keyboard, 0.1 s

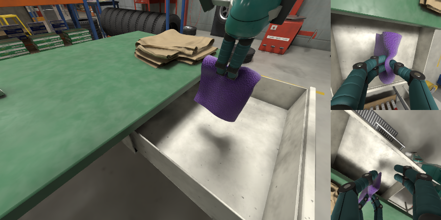R 300 69 179, -6 99 10, -1 10 -100, 36, tips 0 -27 145, 12 26 147, -12 26 147. L 142 123 263, 15 94 30, 62 -33 71, 4, tips 0 15 146, 12 -6 147, -12 -5 147. Base. Head 0 43. Camera 1039, 0 68 73, 100 0 0

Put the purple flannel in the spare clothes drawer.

L> d2 f7 w3 x4
